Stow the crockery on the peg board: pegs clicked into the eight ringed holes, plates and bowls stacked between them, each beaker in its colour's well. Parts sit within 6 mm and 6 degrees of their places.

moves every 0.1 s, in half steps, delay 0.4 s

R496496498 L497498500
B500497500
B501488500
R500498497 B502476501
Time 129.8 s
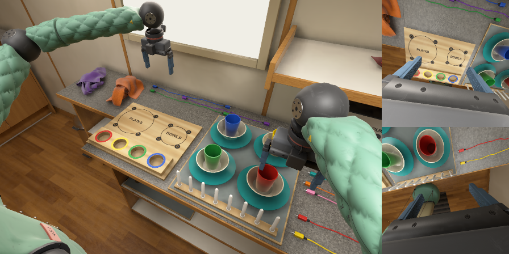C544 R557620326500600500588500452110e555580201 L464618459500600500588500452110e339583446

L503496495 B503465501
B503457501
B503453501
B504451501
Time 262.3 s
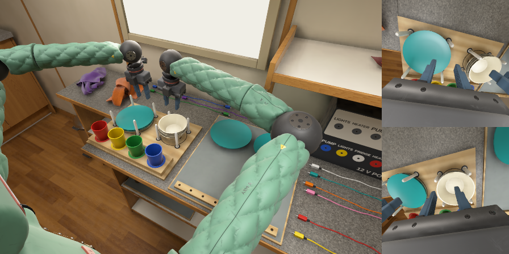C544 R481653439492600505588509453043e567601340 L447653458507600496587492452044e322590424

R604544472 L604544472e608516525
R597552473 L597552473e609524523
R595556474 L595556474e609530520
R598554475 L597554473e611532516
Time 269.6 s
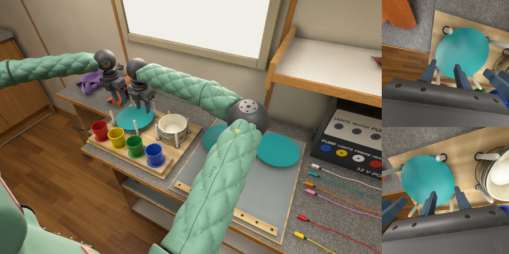C544 R440665449492600504588509452043e539605362 L410665466508600496587491452044e292603412

R538446467 L528446474
R559462452 L557462453
R576480438e566494454 L578478437
R590488430 L590488427
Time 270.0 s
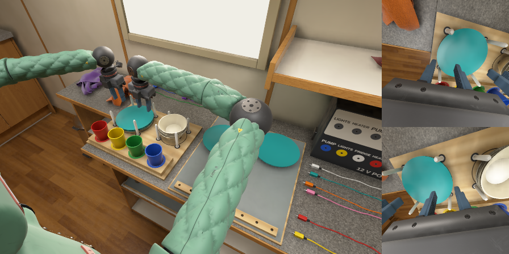C544 R444658446492600504588509452043e542602359 L410657465508600496587491452044e292601412

R592488426 L593488424e566472531
R590492424 L592490426e572472532
R592492423 L590492424e579470531
R592494426 L590494427
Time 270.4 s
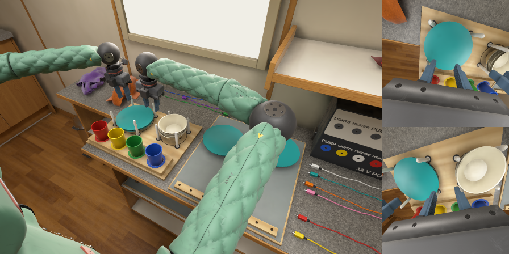C544 R460654434492600505588509452043e557599348 L426653453507600496587492452044e300596416

R595498423 L593496422
R592500426e567514420 L593500424e591480529
R593504427e564514414 L593506424e598478529
R591508428e560518415 L594508429e601484526
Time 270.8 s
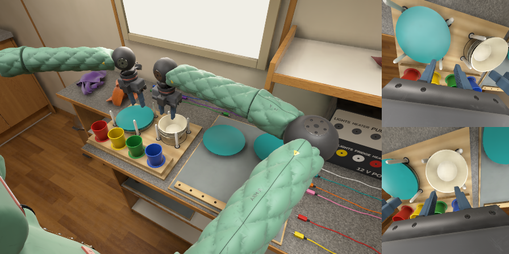C544 R477653421492600505588509452043e574599332 L443653439507600496587492452044e315589421

R593514430e557526412 L594514431e607490524
R598520433e554530407 L596520435e611494523
R599526438e549532408 L597524439e619498519
R598532446e543534413 L598532446e619506517
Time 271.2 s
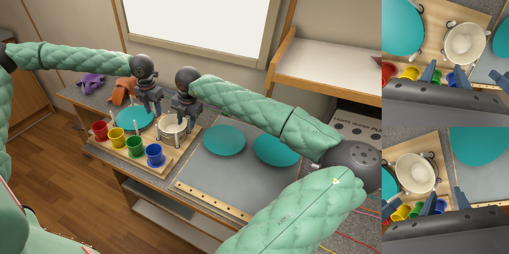C544 R499654404492600505588509452043e589601313 L465654423507600496587492452044e333584426

R600538455e537538419 L599540453e622514514
R600546470e530538432 L598548472e618524512
R598552490 L598550490
R589550523 L589550523
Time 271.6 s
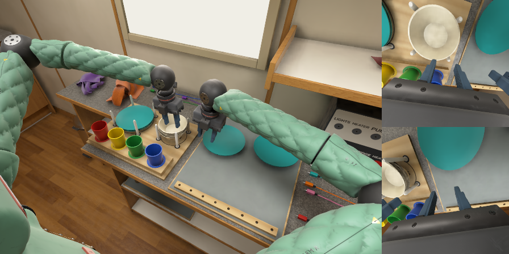C544 R520661392492600505588509453043e600606292 L486661411507600496587492452044e356582430

R577542553 L576544552
R562532576e488520546 L560532577e566542505
R552522584e483514558 L552524586e557536503
R536516566e485512551 L538516569
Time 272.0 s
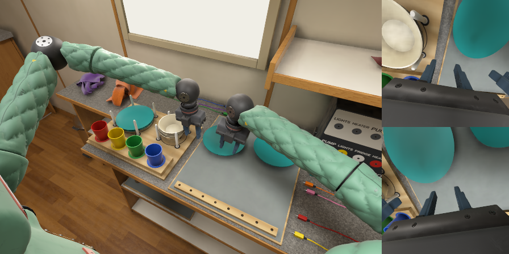C544 R538670392492600504588509453043e605614280 L504670410507600496587492452044e378586432

R521512542 L520514543
R508504519 L506504521
hold
R497496500
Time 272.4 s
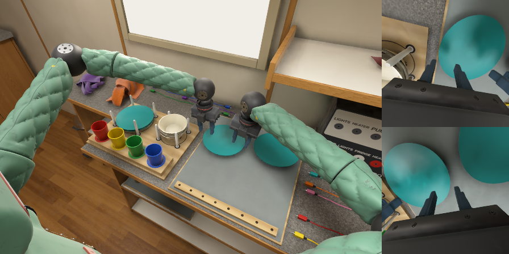C544 R550678408492600504587509452043e602616288 L516677427507600495587491452044e388592432

L497496500
hold
hold
R496496501 L496498501
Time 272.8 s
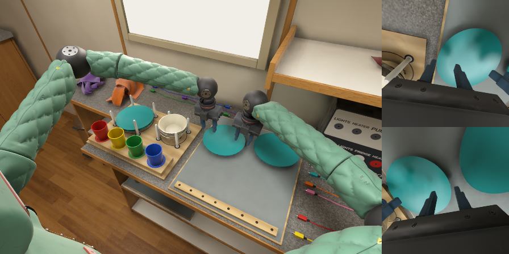C544 R551678409492600504588509452043e602617289 L517678428508600496587491452044e389593432

R494496502 L493498501
R494496502 L493498501
hold
L497498500
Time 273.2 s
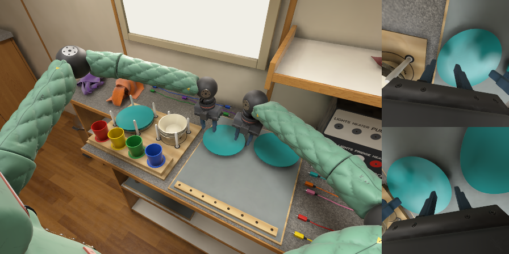C544 R551678410492600504588509452043e602617290 L517678429508600496587491452044e389593432

hold
R496498498
R494510499 L499510498
R493526498 L499526496
R494534499 L499536496
R497534500 L499532498
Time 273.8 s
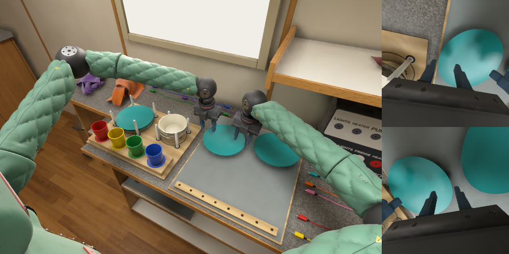C544 R551678410492600504588509452043e602617290 L516678429508600496587491452044e388594433

R496522501 L500520497
R491506502 L502506496
R487494503 L505498493
R487492503 L506494495
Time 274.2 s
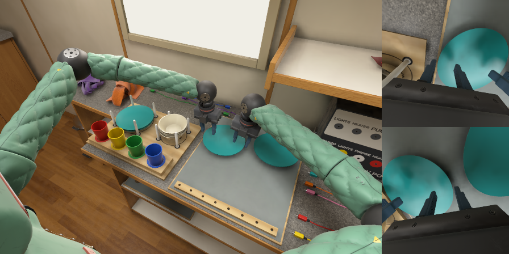C544 R550684410492600504588509452043e602620291 L516684428507600496587491452044e389597433

R491484502 L503484495
R490470498 L501470492
R480458478 L489458470e497484497
R465450454 L476452448e489474496
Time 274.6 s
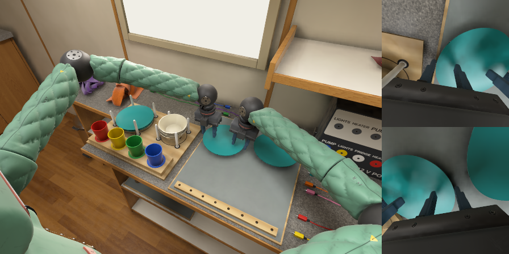C544 R549686410493600504587509452045e601620292 L517686428507600496587492452045e391598433

R450448432 L461446426
R440446423e509480467 L450446417
R426444428 L438444424
R419444445 L429444442499498498500
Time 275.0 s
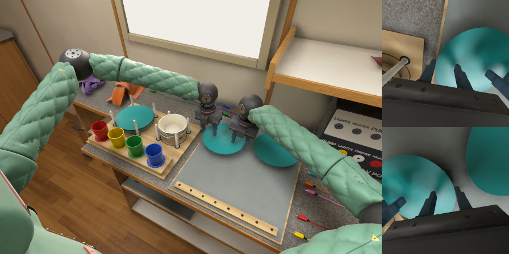C544 R546679406493600504587508452045e602617288 L515679423507600496587492452046e388593432

R407448475 L419444470e428478497
R395448500 L408446495e412484497
R392454523 L404454518e402494497
R392458539 L403458533e399504497
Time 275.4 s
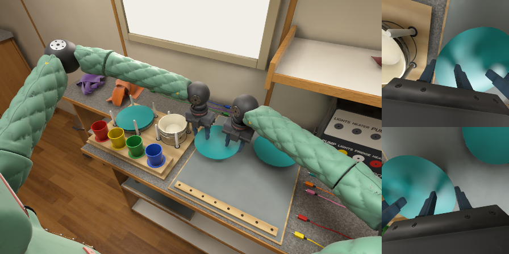C544 R536670393493600505587508452045e604612282 L504670410507600497587492452046e377585431

R394466550 L404464544e400512494
R396470556 L409468550e403516491
R399476559 L410476555e407522490
R401480562 L413480558e412526490
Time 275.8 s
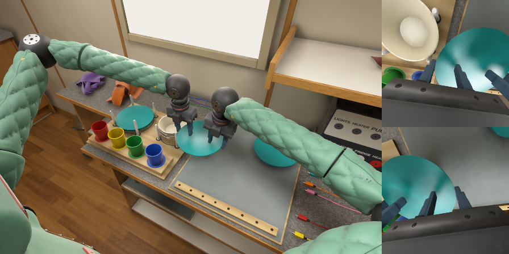C544 R517661394493600504587508452045e598606296 L485661411507600497588492453046e356582430

R402486564 L414484559e417528487
R402490567 L414488562e419526483
R405494570 L415490564e424528482
R405496570 L417494565e429532483
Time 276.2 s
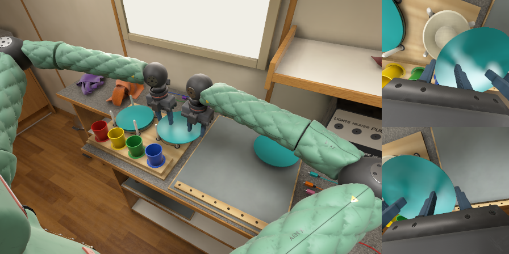C544 R495655407494600504587507452045e587601315 L463656424507600496588492453046e334584427

R408498567 L420496563e438534484
R405500570 L417498565e438532481
R405502570 L416500565e442532480
R406504569 L418500564e448530480
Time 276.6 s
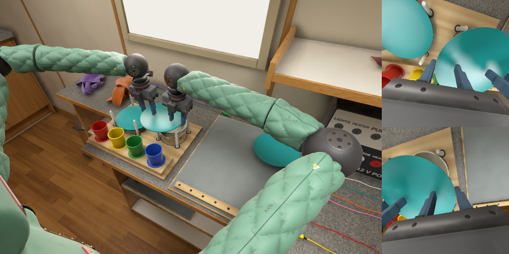C544 R478654420494600503587507452045e573600334 L447655436507600496588492453046e316589422

R406504569 L418502564e454528481
R408506567 L420502563e456528481
R420512557 L430510554e466530487
R437520543 L449520539e479526494
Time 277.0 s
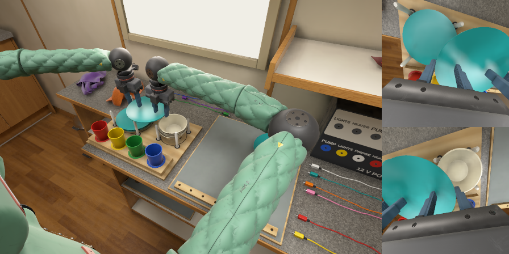C544 R458656436494600503587507452045e556600349 L426656452507600496588492453046e302595417

R460530527 L472528523e492520499
R479534512 L491532508
R491526502 L503524497
R494512499 L506512495
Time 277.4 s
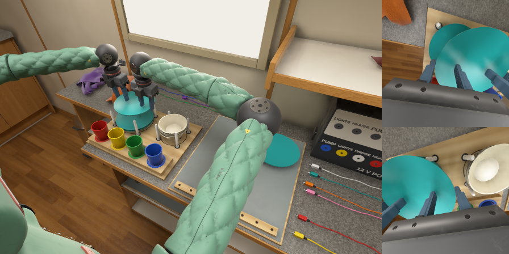C544 R442659448494600503587507452045e540601360 L411659465507600496588492453046e293600412

R493504498 L505502493
hold
hold
hold
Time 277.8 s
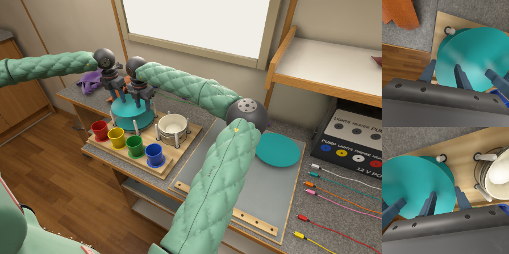C544 R440665450493600504587508452045e538605362 L409665466507600496588492453046e292603412

R497506500 L509504495
R499516498 L511516494
R497528497 L511528494
R496536498 L508536494
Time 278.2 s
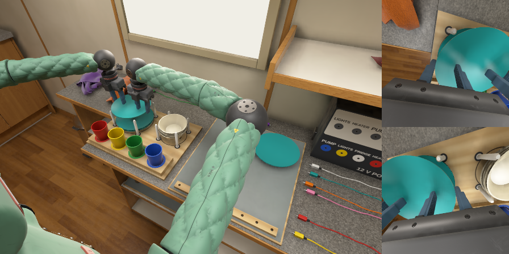C544 R440665449493600504588508452045e538605362 L408665466507600496588492453046e292603412

R495550497 L506548492e512514511
R495554497 L505552493e512514511
R496546498 L508544494
R496528498 L506528495
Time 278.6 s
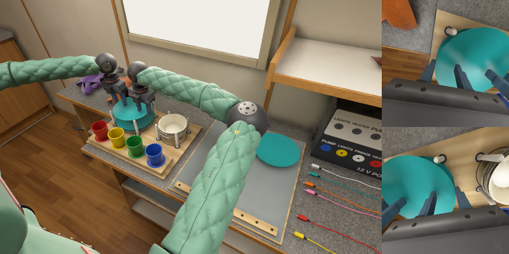C544 R441672450493600504587508452045e539608362 L409672466507600496588492453046e292605413

R499512496 L502510496
R502498493 L497496497
R506480492 L494478499
R511460491 L494460502
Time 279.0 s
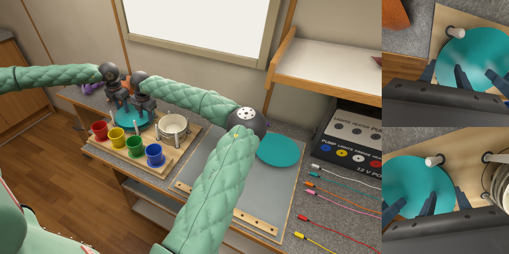C544 R441681449493600504587508452044e539613363 L409681466507600496588492453045e293607414

R517436486e505472493 L505438493
R522424477 L518424480e515478506
R537434463500502500500 L537432463500502500500e524472511
R551456446 L554454449e536476519
